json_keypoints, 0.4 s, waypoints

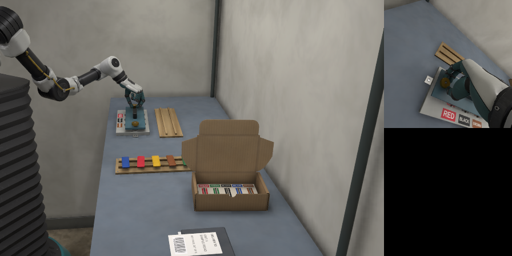R 588 -284 49, -1 1 -100, 55 -83 -1, 12, tips 3 35 121, 25 64 125, 5 60 122, -10 41 58, -21 41 53. Base. Camera -860 -1353 652, 82 43 -37, 47 -88 3
{"arm": {"points": [588.6, -284.8, 169.0, 578.9, -270.5, 49.2, 596.5, -297.1, 48.8], "thumb": [3.3, 35.4, 121.2], "index": [25.4, 64.2, 124.8], "middle": [5.1, 60.3, 122.3], "ring": [-9.6, 41.0, 58.2], "little": [-21.4, 40.8, 53.0]}, "base": [0.0, 0.0, 0.000]}

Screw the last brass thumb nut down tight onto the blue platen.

{"arm": {"points": [590.1, -283.6, 169.0, 589.7, -272.8, 49.1, 589.2, -292.8, 49.0], "thumb": [16.1, 50.2, 117.2], "index": [22.1, 55.4, 122.1], "middle": [6.1, 57.4, 121.7], "ring": [-9.7, 41.4, 57.1], "little": [-21.3, 41.4, 51.6]}, "base": [0.0, -0.1, 0.000]}
